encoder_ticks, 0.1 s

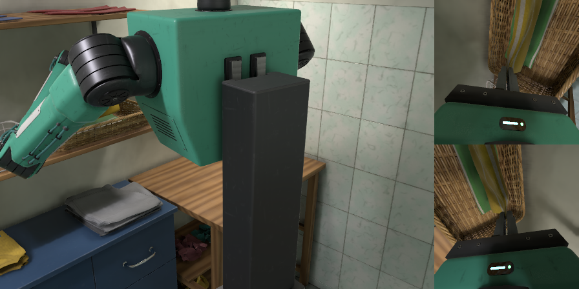R joints 50 8 -36 81 19 -82 -65, 792 -68 472, 62 12 -77, 76 14 63, 5. L joints 48 19 -40 94 16 -92 -43, 744 167 471, 63 11 -77, -76 -15 -63, 4. Torso joints 940. Base. Camera -698 550 894, 74 -55 -38, -59 -80 0
2621,2137,1641,2967,2261,1116,1308,5,2592,2270,1592,3118,2226,1002,1564,4,940,0,0,2048

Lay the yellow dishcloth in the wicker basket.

2622,2136,1639,2958,2264,1114,1306,3,2590,2267,1595,3107,2234,1003,1562,2,940,0,0,2048
